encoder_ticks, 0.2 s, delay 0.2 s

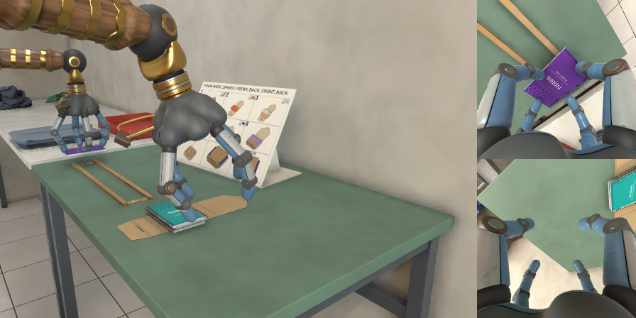R joints 48 54 -107 98 36 -69 11, 680 -138 941, 33 5 -94, 58 78 24, 120, tips 0 -70 178, 70 0 179, 0 70 179, -69 0 179. L joints -19 -41 50 114 30 -86 10, 198 555 862, 0 0 -100, -82 -57 0, 106, tips 0 63 179, 45 0 175, 0 -63 179, -45 0 175. Torso joints 590. Base. Camera 705 -793 1184, 2 96 -27, 100 -3 -1
2597,2668,828,3166,2459,1264,2176,120,0,-70,178,70,0,179,0,70,179,-69,0,179,1827,1585,2616,3345,2389,1074,2158,106,0,63,179,45,0,175,0,-63,179,-45,0,175,590,0,0,2048

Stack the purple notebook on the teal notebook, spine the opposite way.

2597,2668,828,3166,2459,1264,2176,121,0,-70,178,70,0,179,0,71,179,-70,0,179,1826,1574,2570,3435,2351,1046,2179,92,0,50,176,44,0,175,0,-44,175,-45,0,175,590,0,0,2048
